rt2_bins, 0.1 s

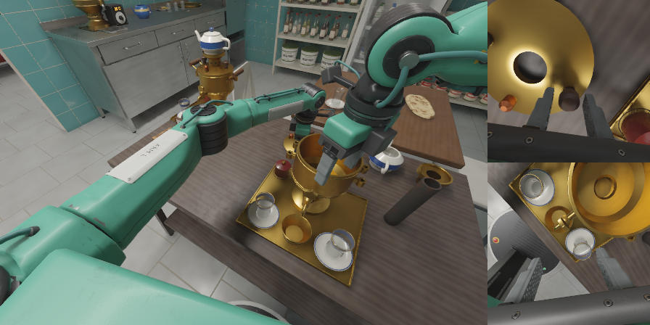R 418 -84 1000, 1 1 -100, 72 -69 0, 70. L 754 -31 763, 0 1 -100, -100 -2 0, 38. Base. Head 15 46. Camera 133 20 1276, 67 18 -72, 26 -96 0

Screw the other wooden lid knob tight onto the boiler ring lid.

0 128 128 128 128 128 128 92 128 128 128 127 127 150 226 128 128 128 128 128
